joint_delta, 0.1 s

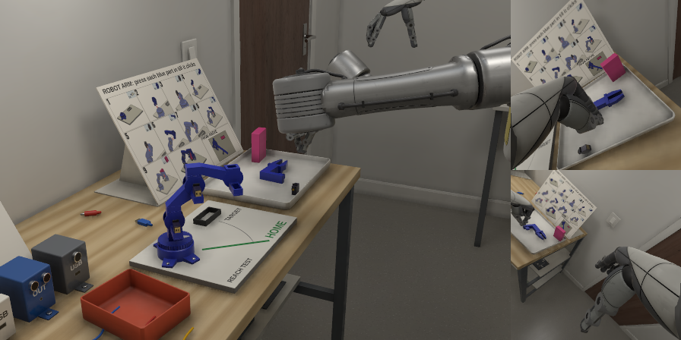R joints 64 106 -49 115 -77 59 -165, 498 -362 301, 0 0 -100, 96 29 0, 104, tips 9 -10 133, 25 112 135, 6 113 135, -11 113 131. L joints 73 43 -80 125 41 -94 106, 593 56 90, 0 0 -100, -99 -14 0, 0, tips 18 -45 134, 18 -54 135, 7 -48 68, -11 -46 60. Torso joints 704. Camera 52 1268 545, 45 -81 -36, -87 -48 0

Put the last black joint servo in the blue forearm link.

Ri500500500m500500500 L498505500504498501499500t504464480i509537477m500500500r500500500
